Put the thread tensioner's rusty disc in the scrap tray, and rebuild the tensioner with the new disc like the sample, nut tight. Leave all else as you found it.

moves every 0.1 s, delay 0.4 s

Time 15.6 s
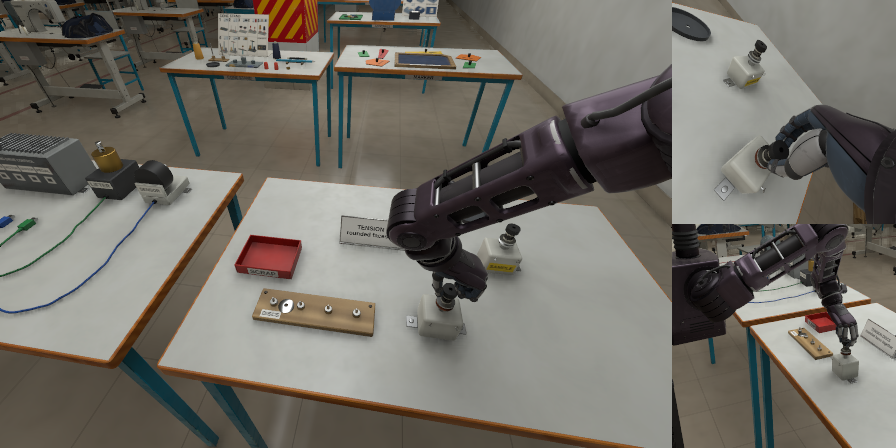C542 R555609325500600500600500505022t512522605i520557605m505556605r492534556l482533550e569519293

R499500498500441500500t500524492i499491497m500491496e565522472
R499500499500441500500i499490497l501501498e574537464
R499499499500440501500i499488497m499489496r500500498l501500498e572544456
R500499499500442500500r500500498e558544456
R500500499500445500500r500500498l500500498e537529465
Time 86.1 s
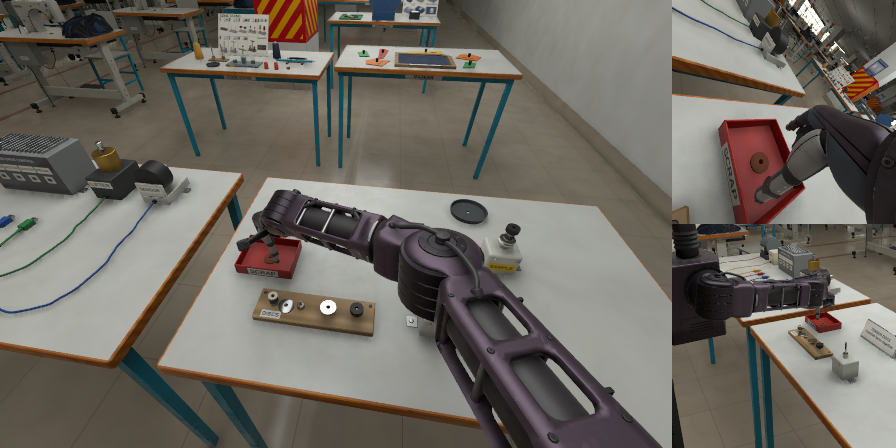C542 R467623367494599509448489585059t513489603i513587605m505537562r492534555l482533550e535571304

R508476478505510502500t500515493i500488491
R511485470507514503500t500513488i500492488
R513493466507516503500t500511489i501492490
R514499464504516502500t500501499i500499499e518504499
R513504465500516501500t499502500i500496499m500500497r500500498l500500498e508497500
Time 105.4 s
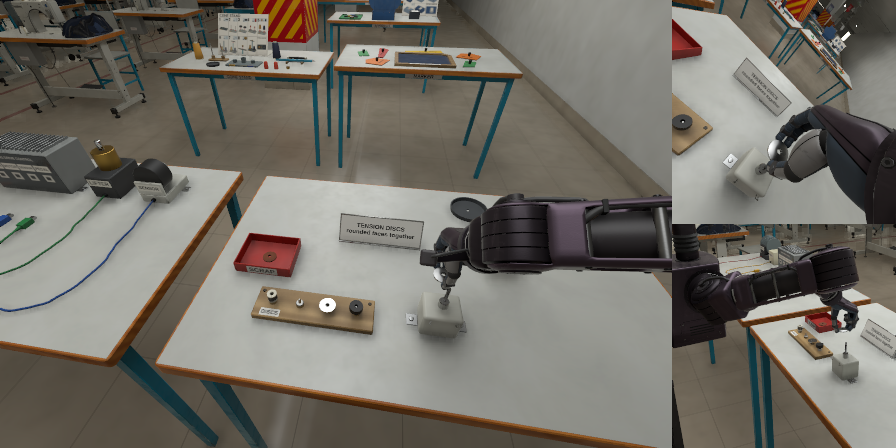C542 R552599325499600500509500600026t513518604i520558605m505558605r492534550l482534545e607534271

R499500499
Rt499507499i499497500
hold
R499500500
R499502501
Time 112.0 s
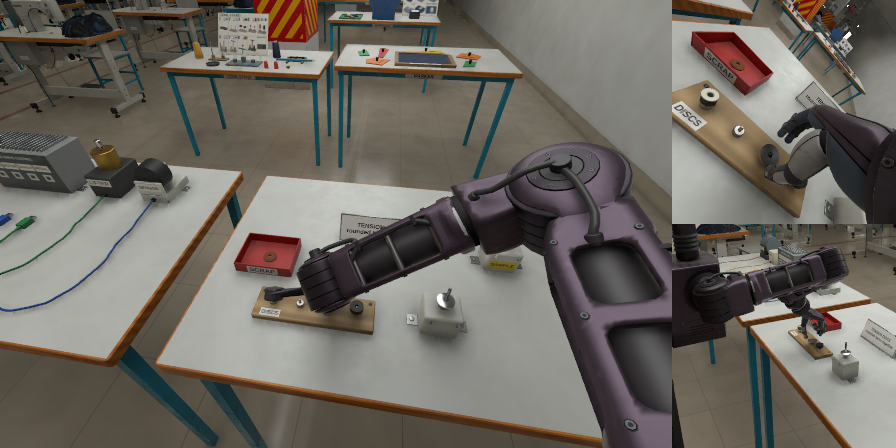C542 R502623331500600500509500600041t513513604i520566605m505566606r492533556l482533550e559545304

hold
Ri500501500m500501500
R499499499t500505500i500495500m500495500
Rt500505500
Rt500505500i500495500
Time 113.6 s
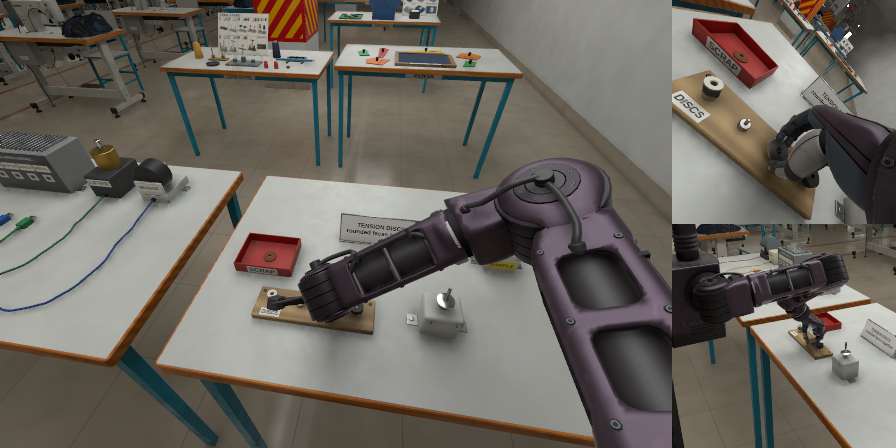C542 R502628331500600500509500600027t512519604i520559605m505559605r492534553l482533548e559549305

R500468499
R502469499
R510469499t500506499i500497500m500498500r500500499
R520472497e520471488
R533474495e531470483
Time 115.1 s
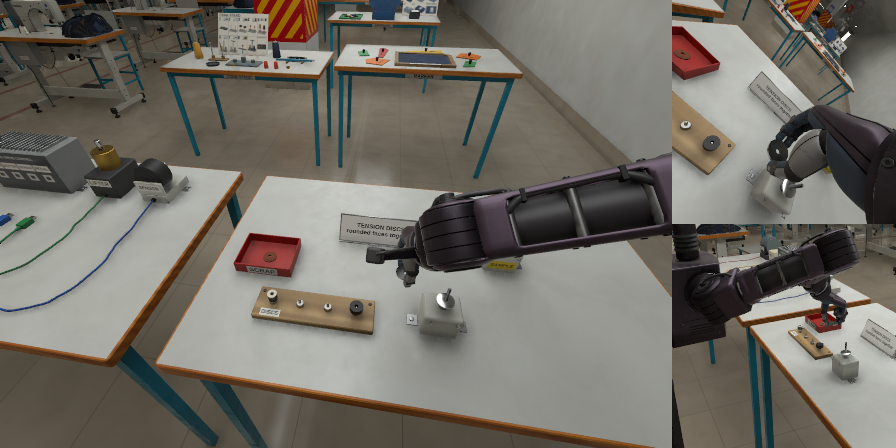C542 R537598327499600500509500600026t513519604i520559605m505558605r492535550l482534545e592526284

R507518499
R500512499500500499500
R498505500
hold
hold
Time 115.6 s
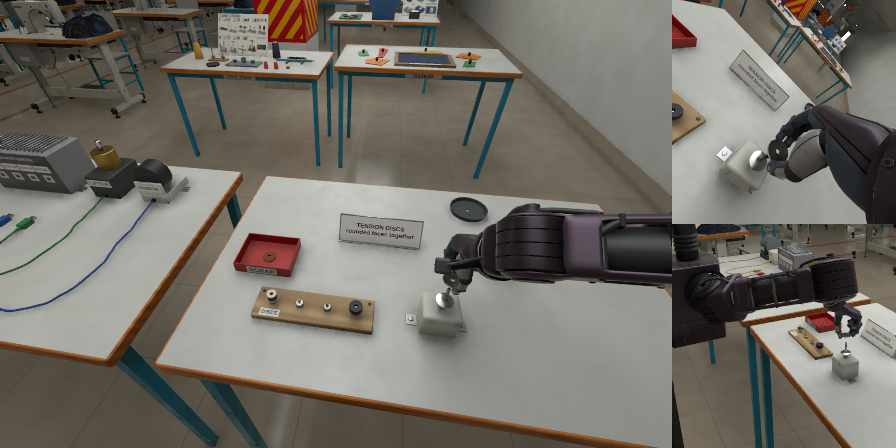C542 R554603325500600500509500600026t513519604i520559605m505558605r492535550l482534545e609536270

R499500499
R499501499
R499502499
R499503500
R499504500
R499505500e503509500
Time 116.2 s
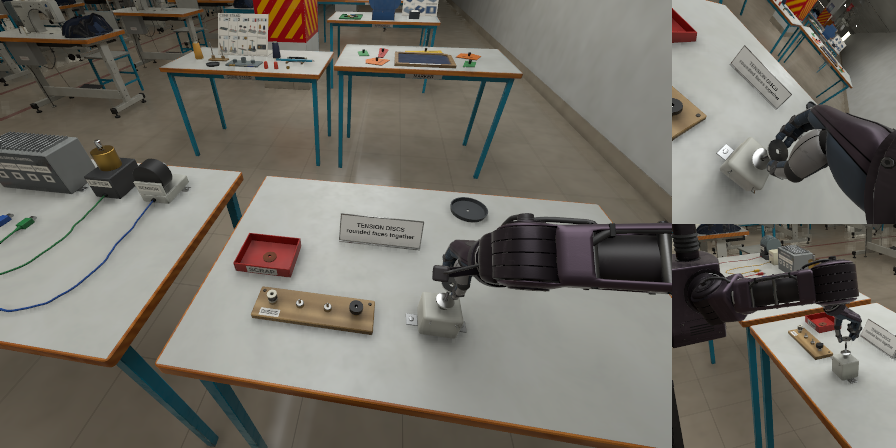C542 R554604325500600500509500600026t513519604i520559605m505558605r492535550l482534545e609537271

R499505499e503513500
R499506499
R499505499
R499505499
R499505499
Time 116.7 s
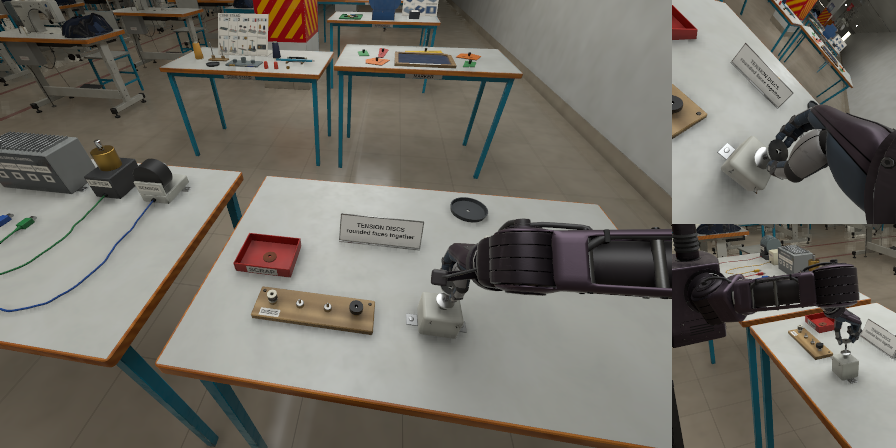C542 R555607325500600500509500600026t513519604i520559605m505558605r492535550l482534545e609540271

R499505500
R499505500
R499505499
R499505499
R499505499
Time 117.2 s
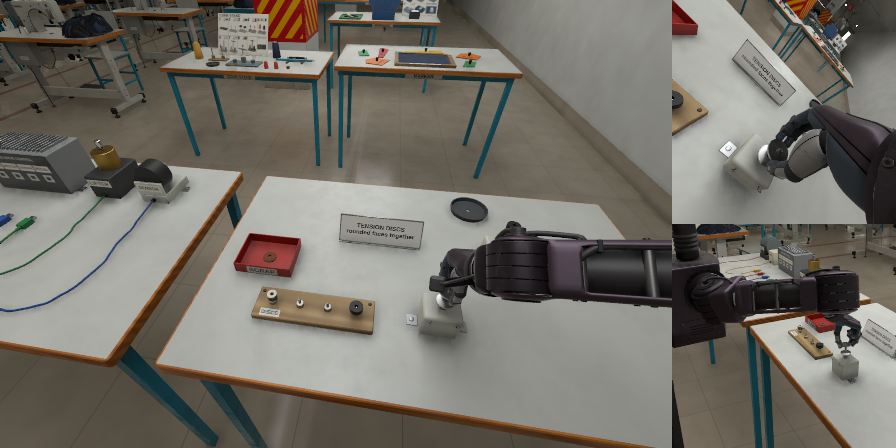C542 R555609325500600500509500600026t513519604i520559605m505558605r492535550l482534545e609543272

R499505499
R499505499
R499505499
R499504499
hold
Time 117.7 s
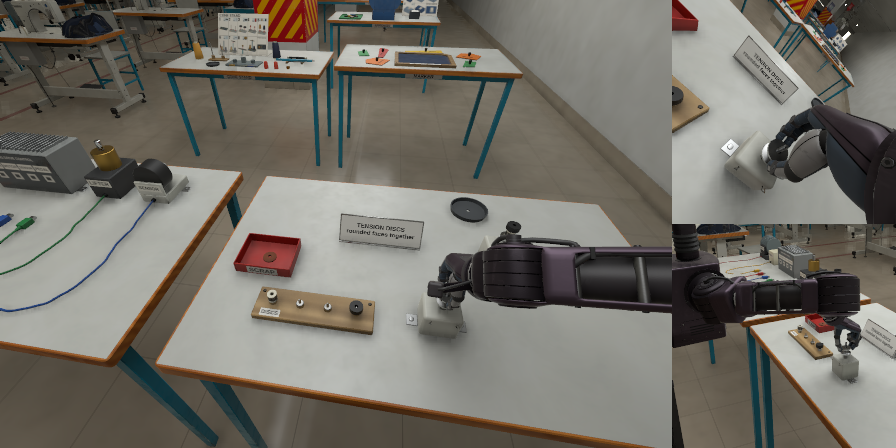C542 R555612325500600500509500600026t513519604i520559605m505558605r492535550l482534545e609544272

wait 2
Rt500503500i500498500m500499500
Rt500499500i500499500m500499500
Rt500498500i500502500m500502500
Rt500496500i500504500m500504500
Rt500496500i500504500m500505500
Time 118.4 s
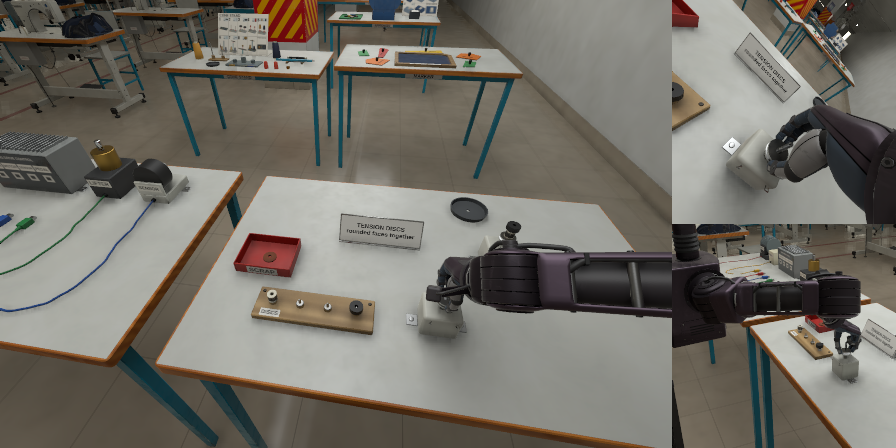C542 R555614325500600500509500600026t513519604i520559605m505558605r492535550l482534545e609545273

Ri500504500m500504500r500500501l500500501
Ri500502500r500500502l500499503
Rr500500503
R499494500l500499503
R499483500r500500502
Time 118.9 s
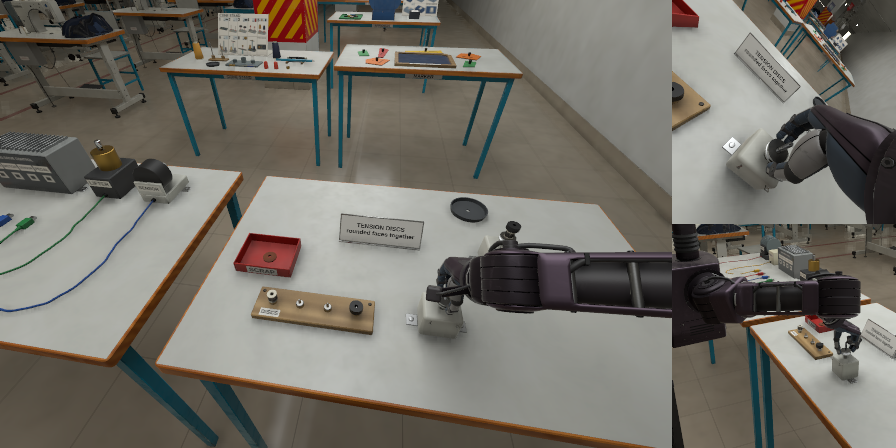C542 R555614325500600500509500600035t513515604i520563606m505563605r492535550l482534545e609545273

R499474500r500500502
R499470499l501500501
R497471499t500503500i500498500m500499500e501483493
R494472500t500507499i499496499m500497499r500500499l500500499e497482497
R483478502t500502500i500498500m500499500r500499501l500500501e490483508
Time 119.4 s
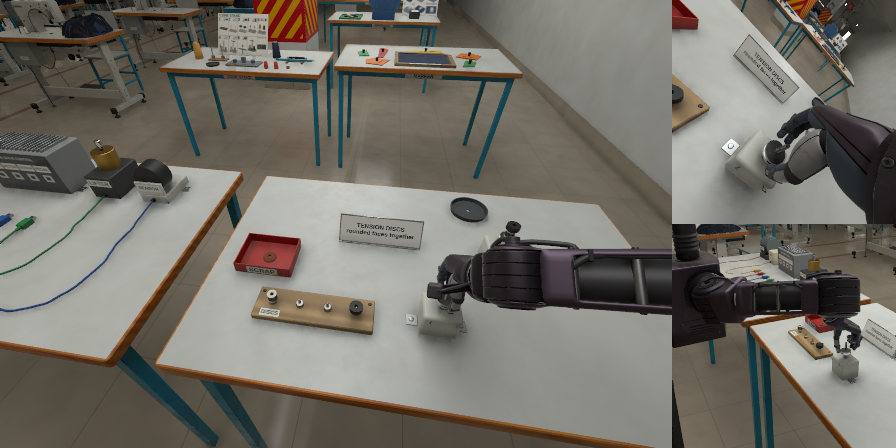C542 R555611325500600500509500600037t513514604i520565606m505564605r492534553l482533549e609544272

R467487504t500506499i500497499m500497499r500500499l500500499e479486523
R453497506t500501500i500499500m500499500r500500501l500500501e466488536
R445503507t500505500i500497500m500497500r500500499l500501499e457490541
R443507507t500497501i500500501m500500501r500500501l500500501e450486539
R443510507e446491537
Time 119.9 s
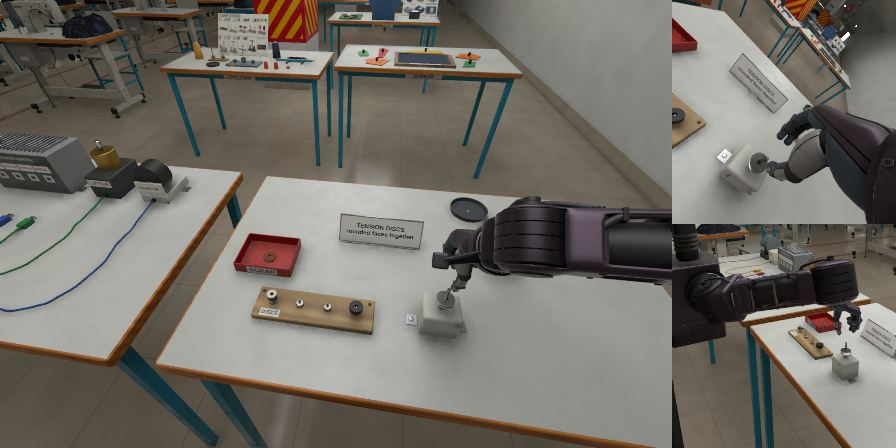C542 R552597325500600500509500600031t513518604i520562605m505562605r492534554l482533549e608536271

R444512506e443491532
R445514506e442495527
R445514506e443502523
R445514506e446508519
R445513506
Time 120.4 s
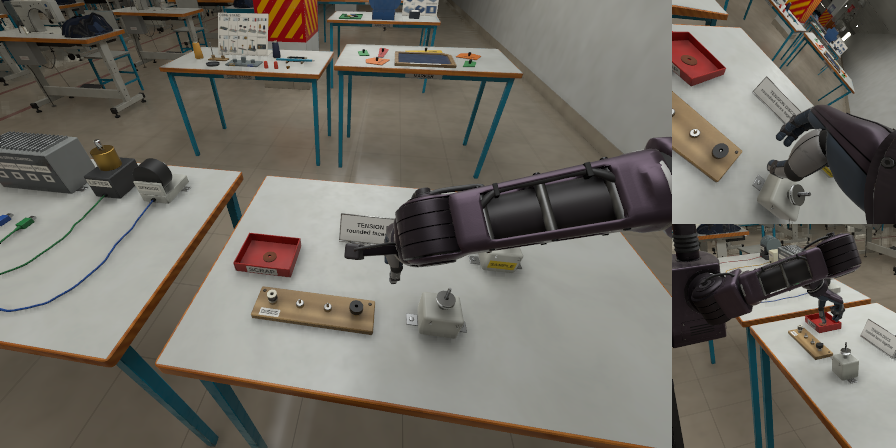C542 R524600329501600500509500600030t513518605i520561606m505561605r492534555l482533550e580529293

R444513506
R446514506e453525511
R447515506e459535509
R457517504e470541507
R471520503e479542505
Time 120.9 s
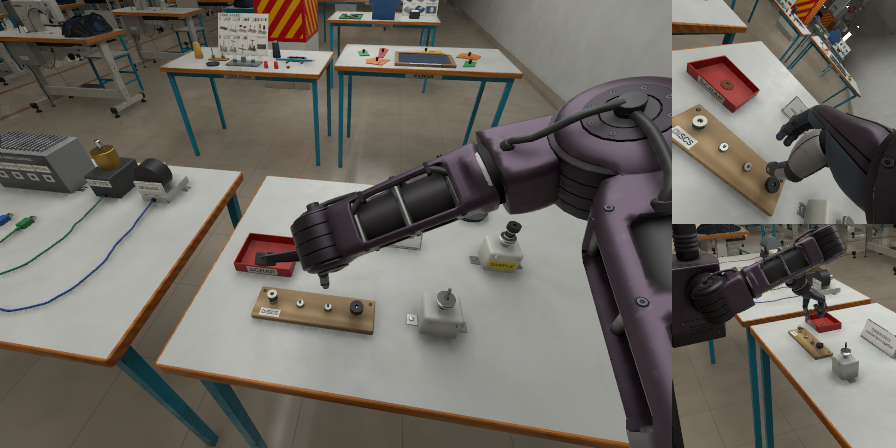C542 R496606332501600500509500600030t513517605i520561606m505561606r492534555l482533550e552533302

R485522501e491537503
R494523500e498532502
R498518499e501524500
hold
R500502499
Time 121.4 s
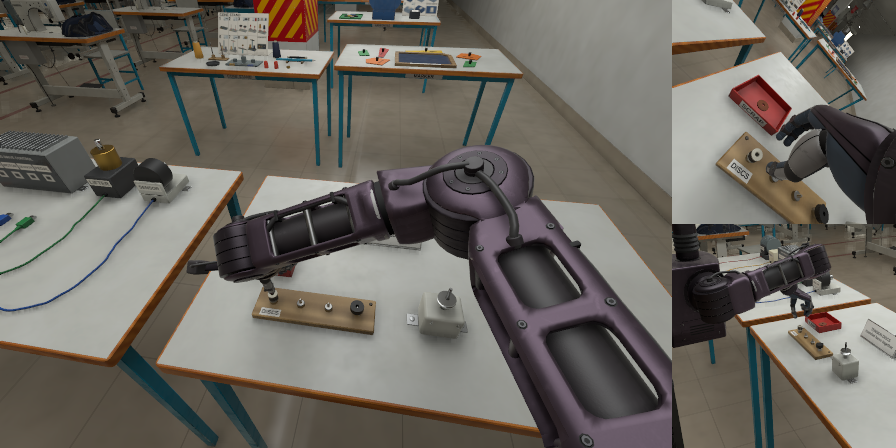C542 R476616335501600499509500600031t513517605i520561606m505561606r492534555l482533550e538552305

hold
hold
R500505500t500502500i500498500m500499500
R500511500t500507499i500496499m500497499r500500499l501500499e501514499
R499514499t500502500i500498500m500499500r500499500l501500500e502518499
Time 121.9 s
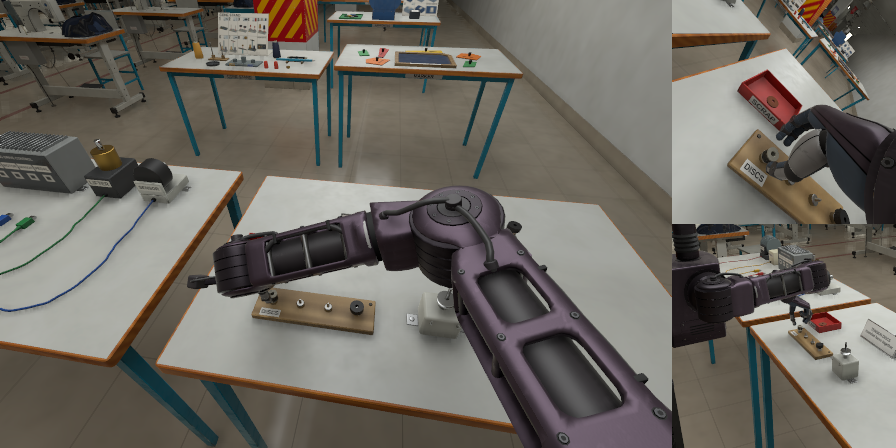C542 R475621335500600500509500600031t513517605i520561606m505561606r492534555l482533550e538558305

R500512499m500499500
R500508499i500501500r500500501
hold
hold
Rt500506500i500495500m500495500
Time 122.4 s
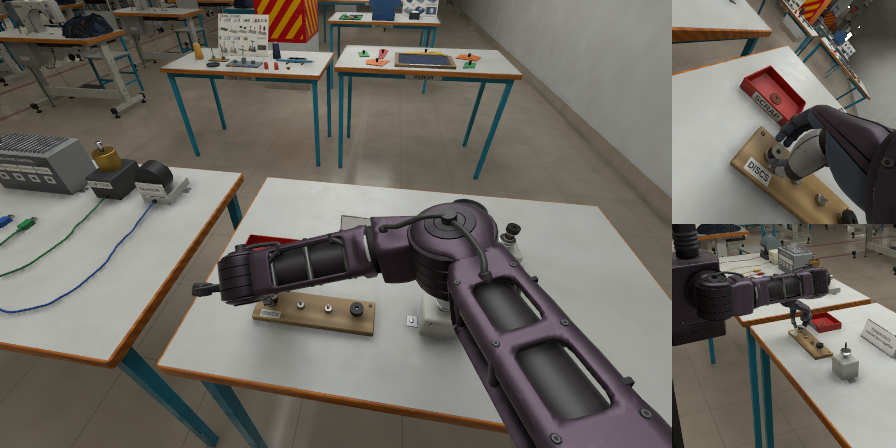C542 R475626335500600500509500600025t513521605i520558606m505560605r492533555l482533550e538563305

hold
Rt500506500i500495500m500495500
Rt500506500i500495500m500495500
Rt500501500i500495500m500495500
Ri500499500m500495500
Rt500503499i500498499m500499499
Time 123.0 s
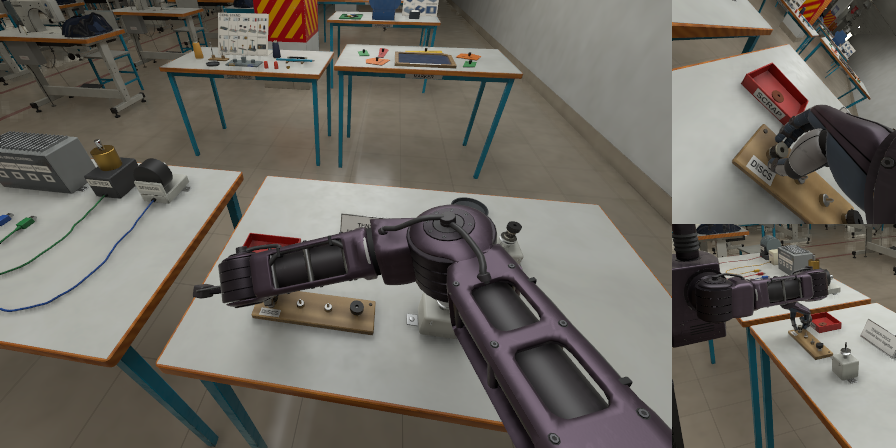C542 R475627335500600500509500600017t512524605i520554605m505555605r492534556l483533550e538564305

Rt501510498i499497499m500499499r500500499
Rt501513497i499495499m500498499r500500497l500500498
Rt501510498m500497499
Rl500500498
Rr500500498l500500498
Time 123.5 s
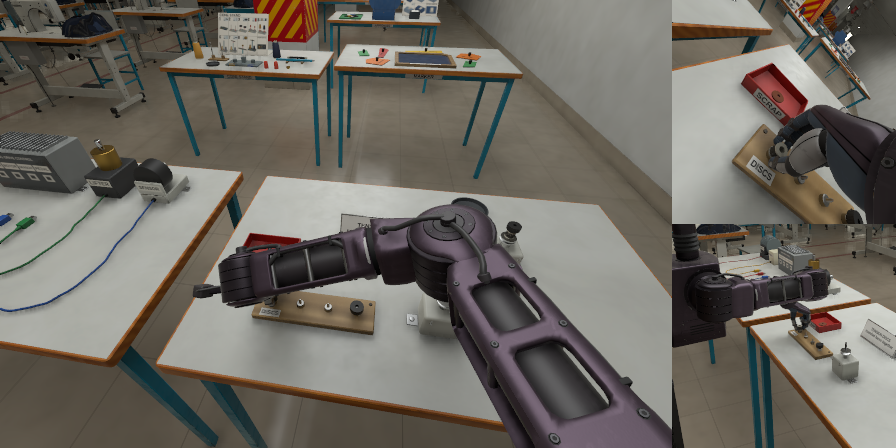C542 R475627335500600500509500600014t512524605i520552606m505550606r492534556l483533550e538564305

Rr500500498
Rt501509497r500500498l501500498
Rr500500498
Rm500496498l500501498
R499493499i499494498r500501498
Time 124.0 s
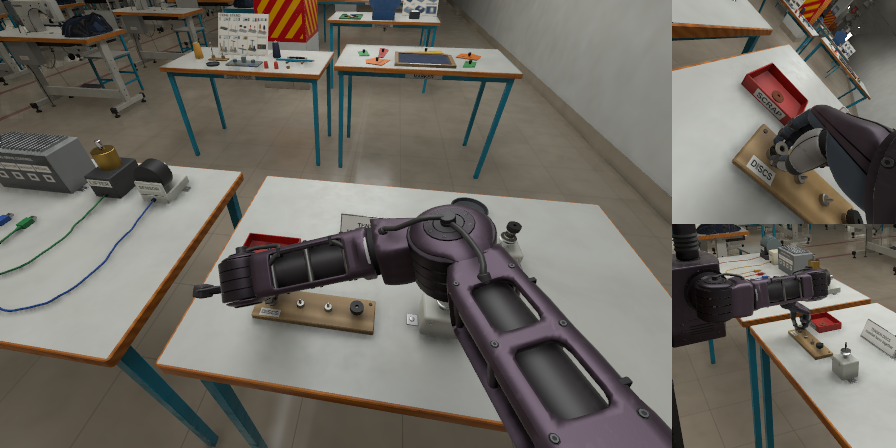C542 R475627335500600500509500600012t512527605i520552606m505551605r492534552l482533547e538564305

R499482499t501510497e502484501
R500472499l500501499e501473502
R501468499r500501499
R508469498e511470500
R520473497l500501499e520468499
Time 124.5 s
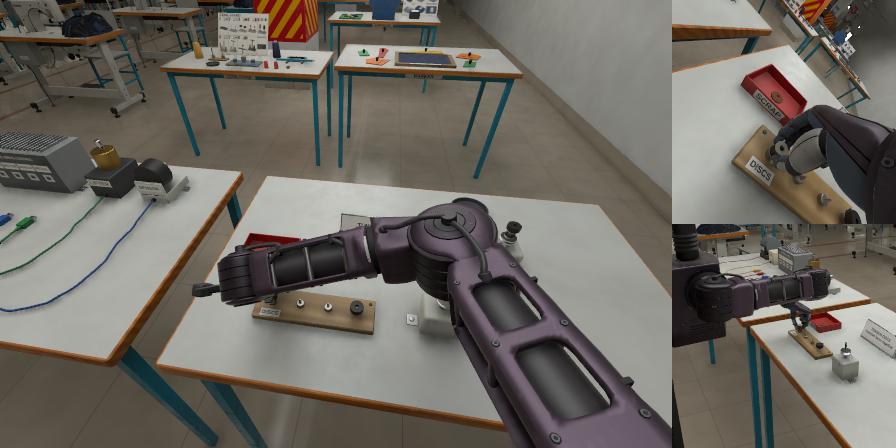C542 R474624335500600500509500600012t512527605i520552606m505551605r492534549l482534545e538561305

R534478495t501511497r499501499e529462497
R545483493i499494498e535457493
R551485493e539455489
R553486492e543465486
R552486492e546474484
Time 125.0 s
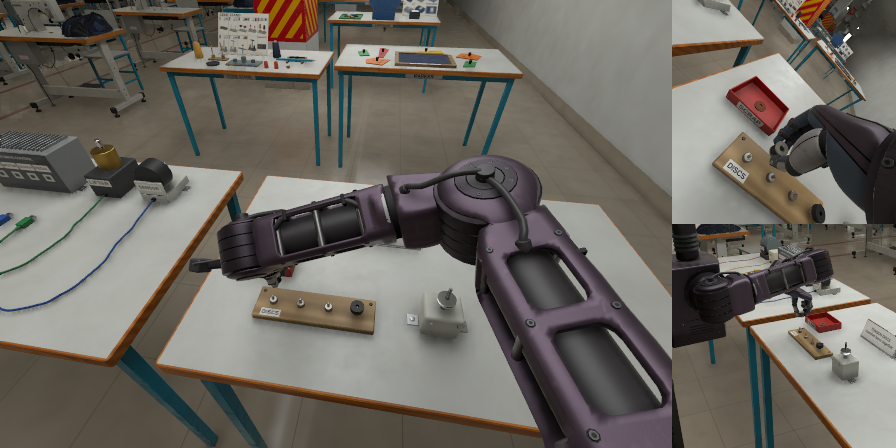C542 R482609334500600500509500600012t512527605i520552606m505551605r492535548l482535543e545545305

R552487492e548480481
R553487493e550484478
R553487493e551489474
R552487493e551493471
R553487492e550496467
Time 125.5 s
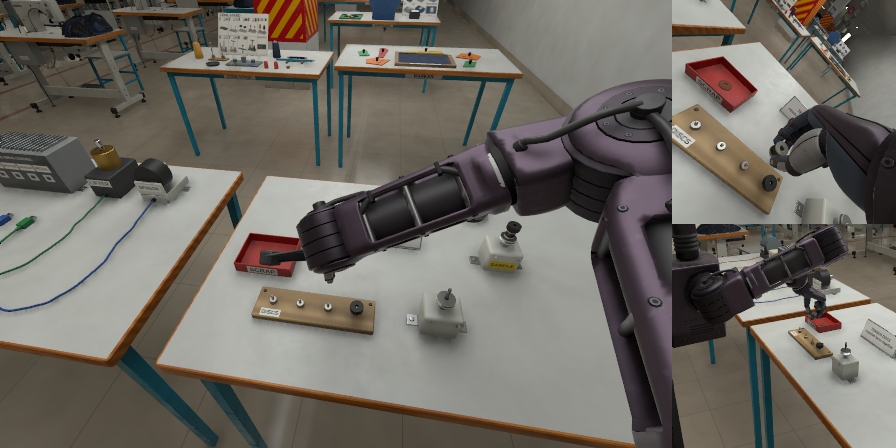C542 R509603331500600500509500600011t512527605i520552606m505551605r491536548l482535543e567529298

R553490492e549501464
R554494492e548507461
R549500493e545518463
R542505494e538522467
R530512496e526523478
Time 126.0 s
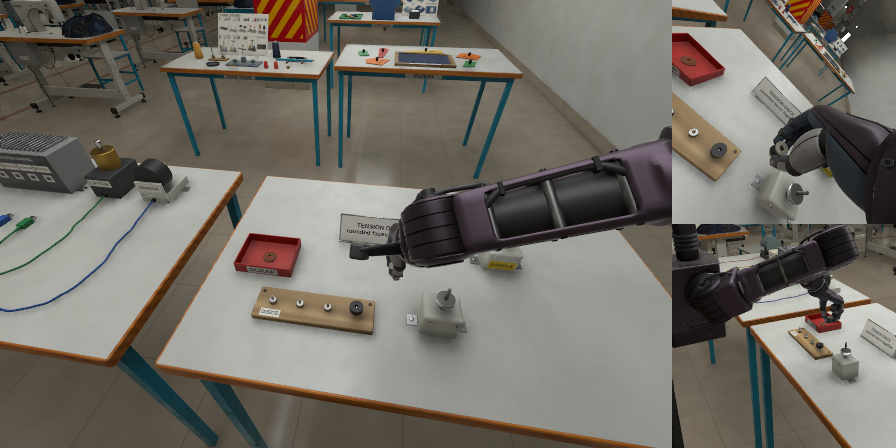C542 R533597328500600500509500600011t512527605i520552606m505551605r491536548l482535543e588526286

R515516498e515521490
R503516499e507517499
R499509500e501510502
hold
hold
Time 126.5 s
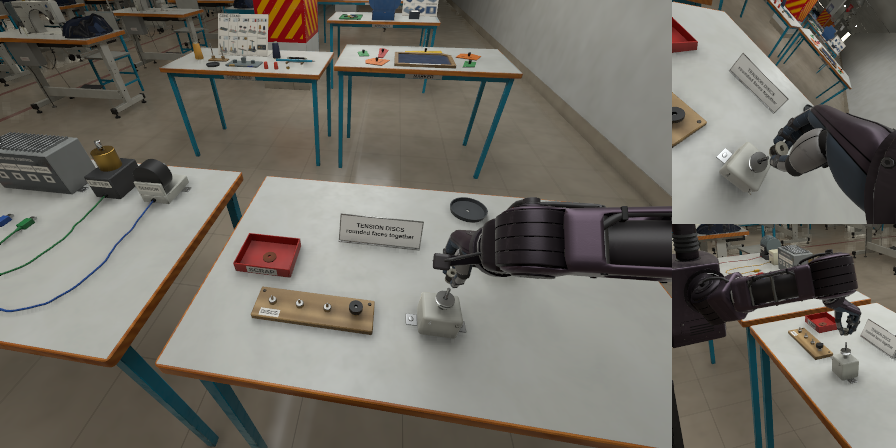C542 R554600325500600500508500600011t512527605i520552606m505551605r491536548l482535543e608534270

hold
R499500500
R499502500
R499504499
R499505499
R499505499
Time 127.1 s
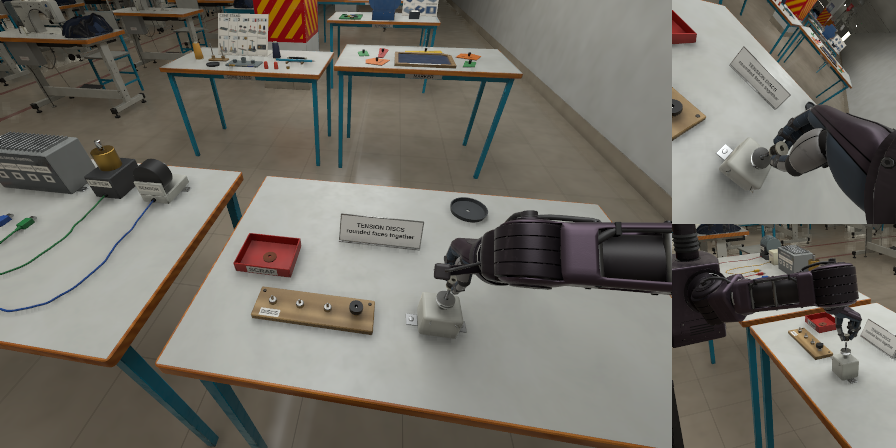C542 R555603325500600500509500600011t512527605i520552606m505551605r491536548l482535543e609538270

R499505500t502511497i499493498r500501499
R499505500
R499506500
R499505499
R499505499
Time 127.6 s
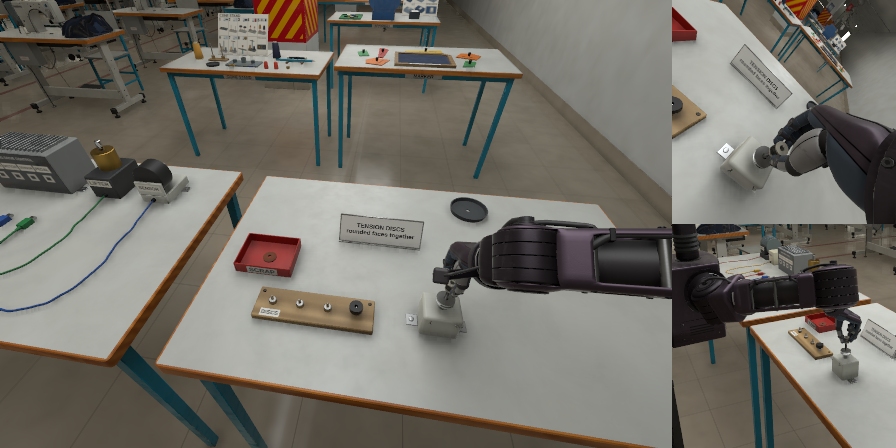C542 R555605325500600500509500600011t512527605i520552606m505551605r491536548l482535543e609539271

R499505499
R499505500
R499505500
R499505499
R499505499
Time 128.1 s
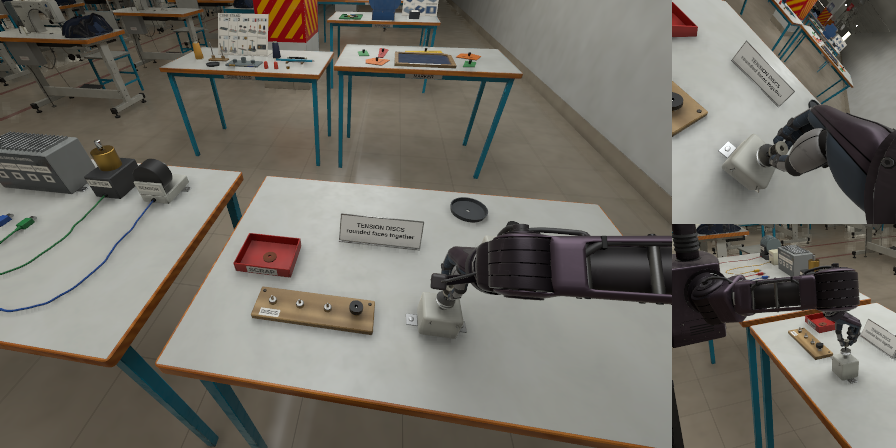C542 R555608325500600500509500600011t513527605i521552606m505551605r491537547l482535543e609541271

R499505499
R499504500
hold
hold
hold
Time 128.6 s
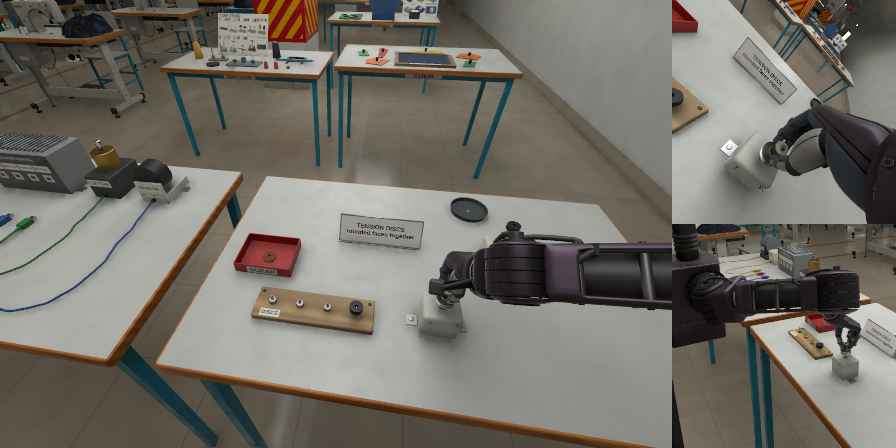C542 R555611325500600500509500600011t513527605i521552606m505551605r491537547l482535543e609543272

Rt501505499i499496499m500498499
Rt500499500i500499500m500499500
Rt500498500i500502500m500502500
Rt500496500i500504500m500505500
Rt500493500i500508500m500509500r500500501l500500501
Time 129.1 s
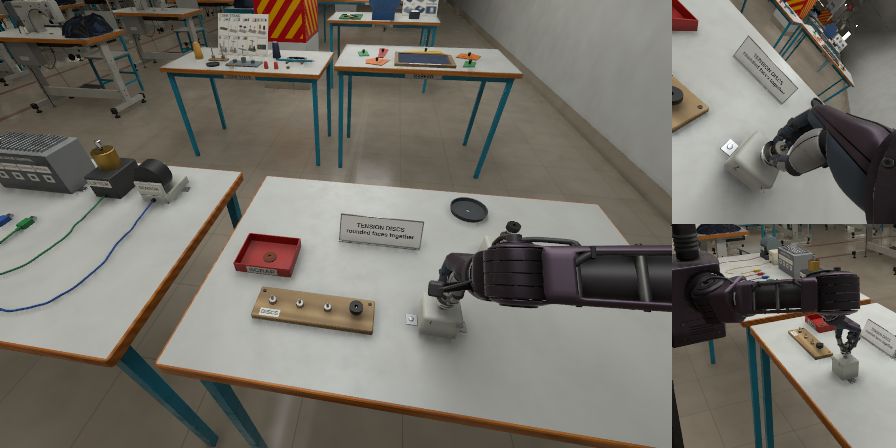C542 R555611325500600500509500600012t513527605i521552606m505551605r491537547l482535543e609543272

Ri499507499m500507500r500498505l500498504
Rt500497499i499504499m500504500r500499503l500499503
Ri499500500r500498505l501498504
Rr500499504l501499503
hold
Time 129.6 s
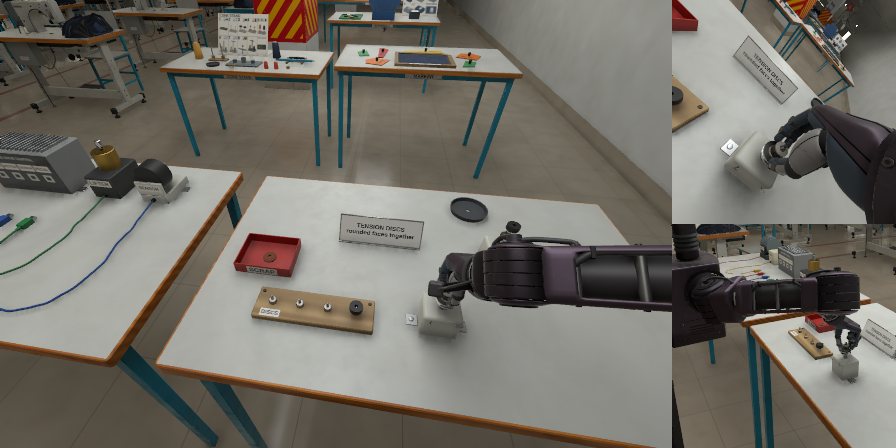C542 R555611325500600500509500600026t512520605i521559606m505559605r491536549l481535544e609543272

R499493499
R499482499r500500501l500500501
R499473499r500500501l500500501
R499470499e500482492
R492472501t500495501i500505500m500505500
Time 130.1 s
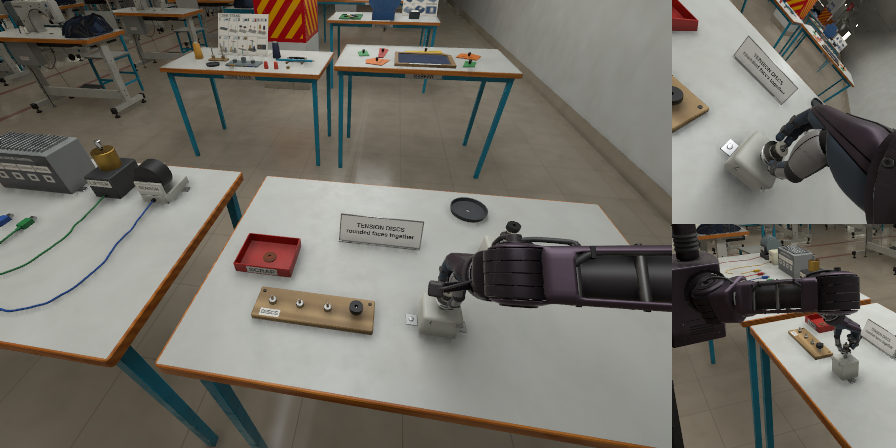C542 R555611325500600500509500600027t513519604i520559606m505560605r491534554l482533549e609543272

R480478502
R465488503t500496500
R451498504m500501500
R445510505e457495543
R445521505e453503543
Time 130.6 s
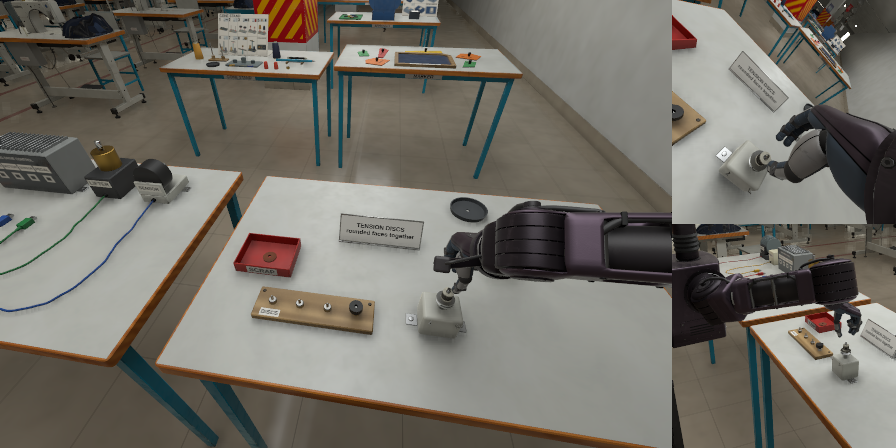C542 R551598325500600500509500600034t512516605i520562606m505563605r491534555l482533550e607535271

R450530504e453505538
R455534504e453508533
R464533503e460514526
R475530501e474519518
R487527500e487519511
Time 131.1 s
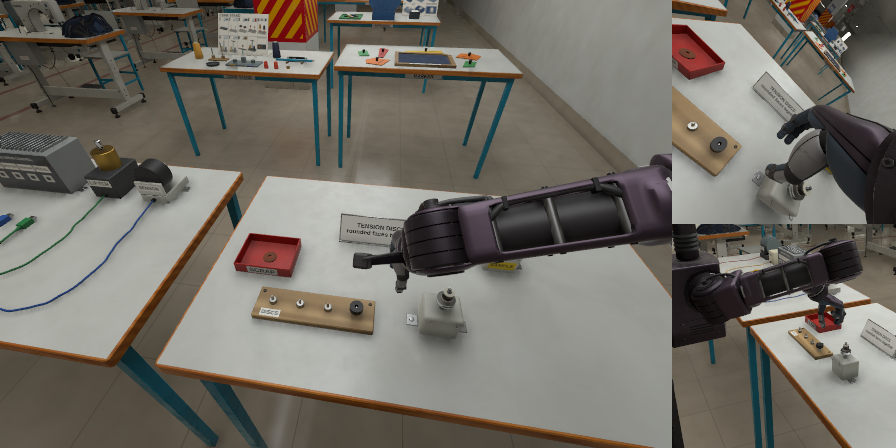C542 R527604327501600500509500600036t512515604i520564606m505564605r491534555l482533550e586533291

R495525500
R498519499
R499510499
hold
hold
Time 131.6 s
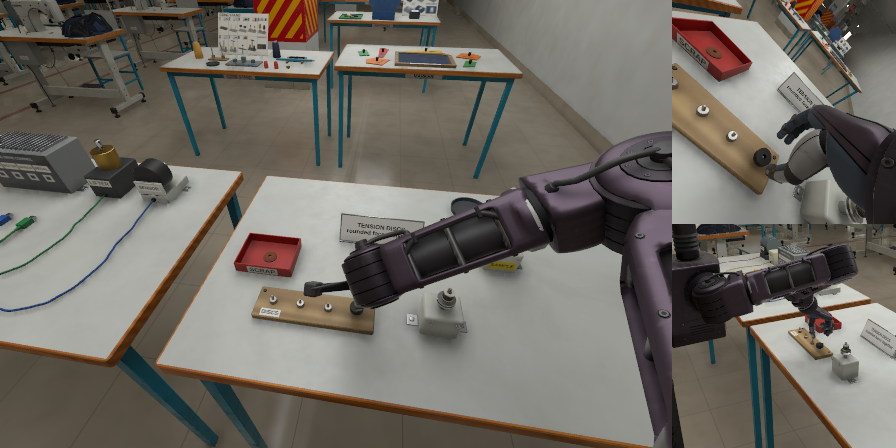C542 R516619329500600500509500600036t512515604i520564606m505564605r491534555l482533550e573542300

R499499499
R499500499i500499500
R499505499t501505500i500496500m500498500
R499511499t500502500i500498500
R499513500t500505500i500497500m500498500
R499511500t500499500i500501500
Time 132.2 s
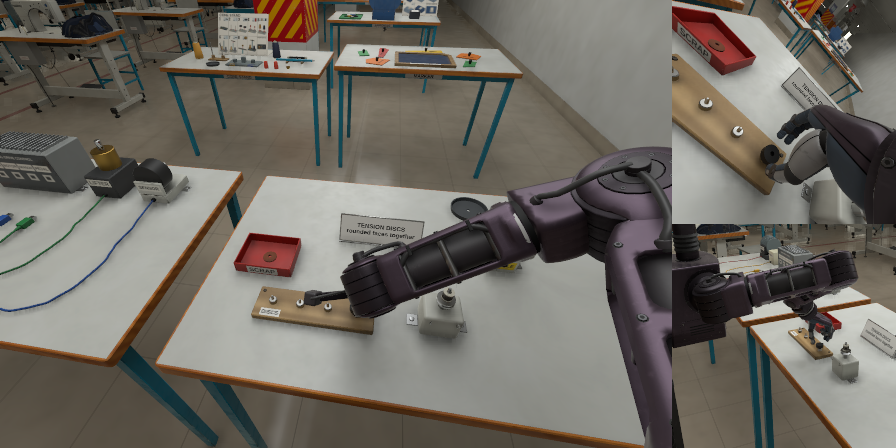C542 R516622329500600500509500600036t512515604i520564606m505564605r491534555l482533550e573544300

R499507499t500499500
Ri500501500
hold
Rt500504500i500494500m500495500
hold
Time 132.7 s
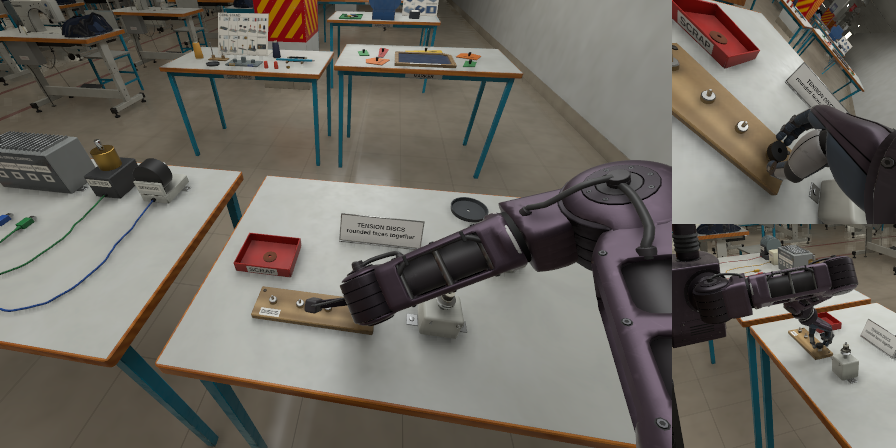C542 R516627329500600500509500600031t513517604i520562606m505562605r491534555l482533550e572548301

Rt500504500i500494500m500495500
Rt500504500i500493499m500495500
Rt500504500i500493499m500495500
Rt500499500i500499500m500495500
Rt500502500i499498500m500499500
Rt501507499i499496499m500498499r500500499
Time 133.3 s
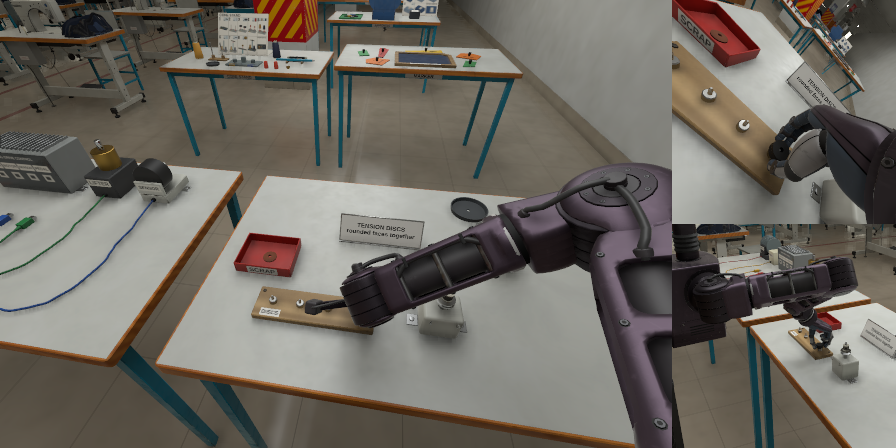C542 R516627329500600500509500600023t513520604i520556606m505557605r491534555l482533550e572548301

Rt501510498i499494498r500500497l501500498
Rt501507498i500495498
hold
Ri499495499r500500498l500500498
Rr500500498
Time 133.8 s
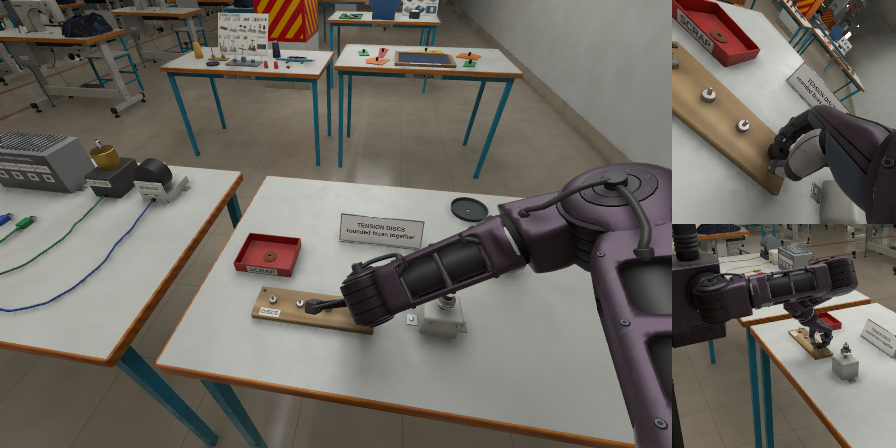C542 R516627329500600500509500600021t512521605i520555606m505554606r491534555l482533550e572548301

hold
R499493499r500501498l500501498
R499482499e500485498
R499473499e502479496
R499469499e504476494
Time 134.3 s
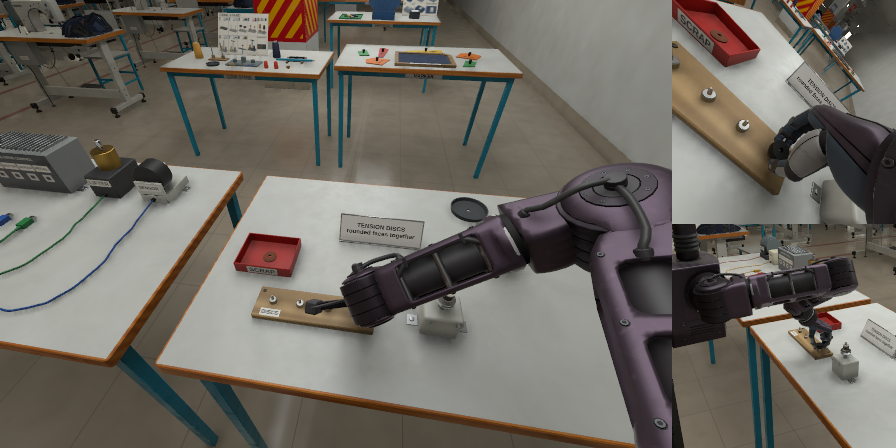C542 R516627329500600500509500600020t512521604i520555606m505554605r492534551l482533547e572548301

R504470499e510477491
R510469499e516476488
R520469498e524478483
R531469496e534479476
R540470496e540481469
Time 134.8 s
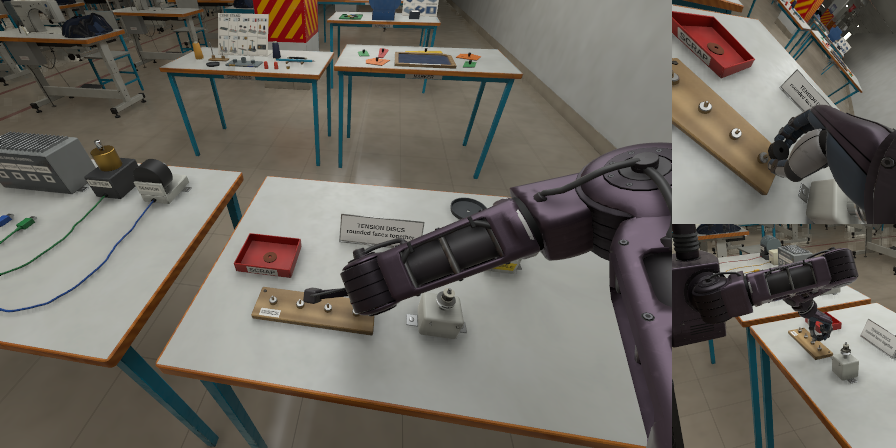C542 R516617329500600500509500600020t512521604i520555606m505554605r492535550l482534545e574539299

R545471496e543485464
R546478495t501507499m500497499r500501499l500501499e543492462
R548487495t501508498i499494498e542501461
R545497495t501509498m500496498r500501498l500501499e537508464
R539504496l500500499e533518469
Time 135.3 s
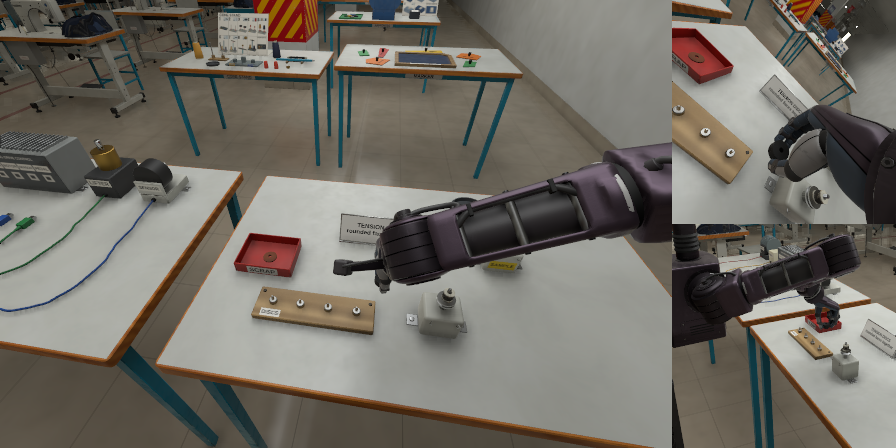C542 R531601328500600500509500600020t512521604i520555606m505554605r492535550l482534545e591529286

R526511497e522522481
R513517499m500497499
R503516500t501506499i500496499m500499500
Rr500500501
Rl501500501
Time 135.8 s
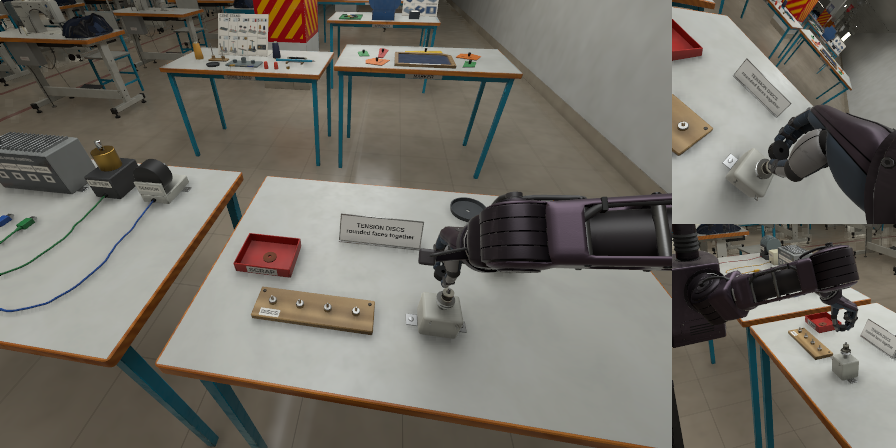C542 R552598326500600500508500600019t512521604i520554605m505553605r492536548l481535543e608535270

Rm500498499
hold
R499500499
R499502499
R499503499
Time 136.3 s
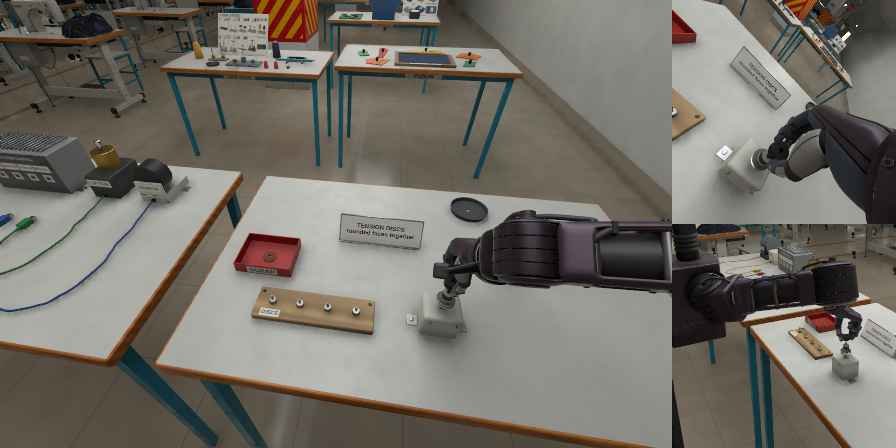C542 R555603325500600500509500600020t512521604i521554605m505554605r492536548l482535544e609537270

R499504500
R498505500
R498505500
R499505499
hold
